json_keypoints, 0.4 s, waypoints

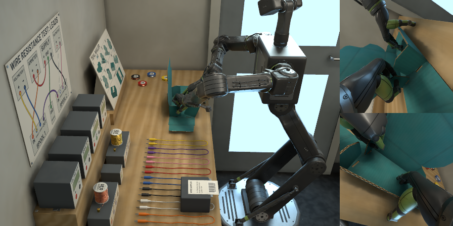R 396 -171 13, -1 0 -100, 99 -12 -1, 96, tips 8 -11 122, 22 106 124, 5 94 121, -13 106 121, -29 104 102. L 494 -33 38, 53 -18 -83, 3 98 -20, 0, tips 17 -37 106, 19 -51 107, 6 -45 63, -10 -43 56, -22 -42 51. Base. Camera 486 1631 1051, 2 -85 -53, -100 -3 0
{"right": {"points": [397.4, -171.0, 133.2, 338.9, -164.1, 13.6, 453.9, -177.8, 12.7], "thumb": [7.6, -11.2, 121.6], "index": [21.8, 105.6, 124.3], "middle": [5.0, 93.6, 120.6], "ring": [-12.7, 106.5, 121.1], "little": [-28.6, 104.4, 102.2]}, "left": {"points": [430.7, -11.1, 138.0, 494.2, -23.4, 36.5, 493.5, -43.0, 40.4], "thumb": [16.7, -36.6, 105.9], "index": [19.4, -50.8, 106.8], "middle": [6.2, -44.9, 62.7], "ring": [-10.4, -43.2, 55.5], "little": [-22.0, -41.8, 50.7]}, "base": [0.0, 0.0, 0.000]}

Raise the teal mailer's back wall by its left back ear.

{"right": {"points": [400.5, -173.0, 118.5, 333.9, -166.0, 3.2, 448.6, -180.7, -5.6], "thumb": [6.9, -26.2, 116.1], "index": [20.7, 105.7, 124.3], "middle": [2.0, 89.6, 122.6], "ring": [-12.7, 107.5, 120.9], "little": [-28.6, 104.5, 102.2]}, "left": {"points": [432.4, -10.9, 135.1, 494.7, -24.5, 33.0, 493.8, -44.0, 37.0], "thumb": [22.6, -50.8, 98.9], "index": [23.6, -35.9, 93.9], "middle": [6.1, -45.8, 63.4], "ring": [-10.7, -43.5, 55.3], "little": [-21.4, -41.0, 50.8]}, "base": [0.0, 0.0, -0.001]}
